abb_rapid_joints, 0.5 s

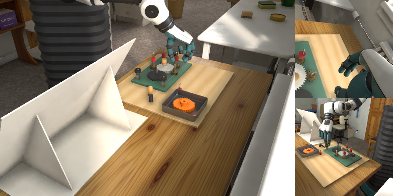R joints 5 46 80 57 -53 -19, 452 -511 115, 0 0 -100, 99 14 0, 29, tips 15 25 124, 24 69 125, 7 69 125, -10 40 65, -21 39 60. Torso joints 427. Base. Camera 305 -1421 550, 3 83 -56, 100 -3 1
MoveAbsJ [5.2,46.2,80.4,57.4,-52.9,-19.2], vmax, fine, tool0;
g_MoveTo 28.7;
Set_thumb [14.7,25.0,124.2];
Set_index [24.1,68.6,125.4];
Set_middle [6.7,68.7,125.0];
Set_ring [-9.8,40.3,64.9];
Set_little [-21.4,38.8,59.5];
Set_torso [427.3];
Set_base [0.0,0.0,0.0];

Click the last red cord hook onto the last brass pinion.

MoveAbsJ [15.0,44.3,58.8,62.1,-49.2,-32.8], vmax, fine, tool0;
g_MoveTo 28.6;
Set_thumb [14.8,24.5,124.2];
Set_middle [6.7,68.6,125.0];
Set_ring [-9.9,40.4,66.2];
Set_little [-20.8,39.4,59.7];
Set_base [0.1,-0.1,0.0];
